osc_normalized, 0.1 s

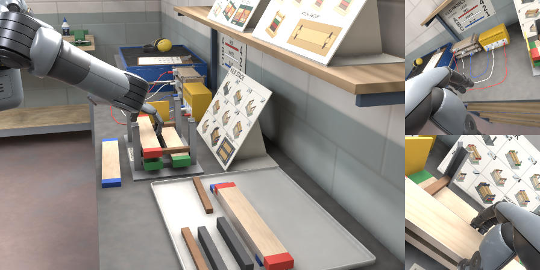R 593 -20 90, 0 0 -100, 84 -55 0, 51, tips 17 14 124, 27 81 125, 6 82 125, -16 82 121. L 481 397 337, 0 0 -100, -100 0 0, 96, tips 17 13 122, 29 -106 123, 6 -107 125, -18 -107 121. Camera -332 -1139 625, 69 63 -36, 67 -74 0

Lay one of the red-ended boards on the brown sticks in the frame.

[-0.001, -0.001, -0.006, 0.000, 0.000, 0.000, 0.22, -0.020, -0.194, 0.075, 0.012, 0.114, 0.031, 0.000, 0.064, 0.019, 0.000, 0.020, 0.004, 0.000, 0.000, 0.000, 0.000, 0.000, 0.000, -1.00, 0.000, 0.000, 0.000, 0.000, 0.000, 0.000, 0.000, 0.000, 0.000, 0.000, 0.000, 0.000]
